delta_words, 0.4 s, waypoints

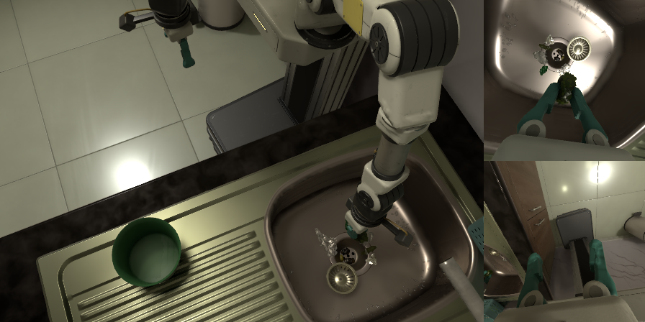R -125 715 550, 0 100 0, -49 0 87, 72. L 261 917 216, 4 99 -14, -86 -4 -51, 14. Camera 1780, 0 92 38, 100 -1 0

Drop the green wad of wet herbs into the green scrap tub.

R right 0 tipaway 0 L left 99 up 109 near 6 tipnear 6 cw 15 tipright 1 close 1
